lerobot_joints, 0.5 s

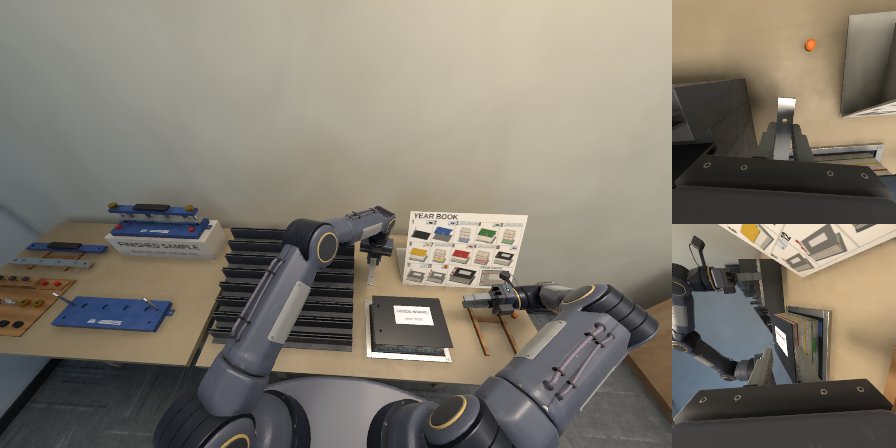R joints 51 64 -2 57 32 103 123, 421 -407 899, 1 96 -29, -1 -29 -96, 32. L joints -29 79 2 47 -21 65 30, 573 -113 890, 1 0 -100, -17 -99 0, 21. Torso joints 578. Base. Camera 56 1 1595, 71 4 -70, 5 -100 0
{"right_j1.pos": 50.8, "right_j2.pos": 63.7, "right_j3.pos": -1.6, "right_j4.pos": 57.0, "right_j5.pos": 32.4, "right_j6.pos": 103.1, "right_j7.pos": 123.2, "right_grip.pos": 29, "left_j1.pos": -28.9, "left_j2.pos": 79.2, "left_j3.pos": 1.5, "left_j4.pos": 46.8, "left_j5.pos": -21.1, "left_j6.pos": 65.1, "left_j7.pos": 30.3, "left_grip.pos": 19, "t1.pos": 578.2, "forward.pos": 0.0, "left.pos": 0.0, "turn_left.pos": 0.0}

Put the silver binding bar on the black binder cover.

{"right_j1.pos": 47.4, "right_j2.pos": 57.4, "right_j3.pos": -7.6, "right_j4.pos": 55.4, "right_j5.pos": 25.6, "right_j6.pos": 94.0, "right_j7.pos": 123.2, "right_grip.pos": 29, "left_j1.pos": -37.7, "left_j2.pos": 63.4, "left_j3.pos": -0.3, "left_j4.pos": 76.6, "left_j5.pos": -19.4, "left_j6.pos": 53.8, "left_j7.pos": 47.5, "left_grip.pos": 0, "t1.pos": 578.1, "forward.pos": 0.0, "left.pos": 0.0, "turn_left.pos": 0.0}
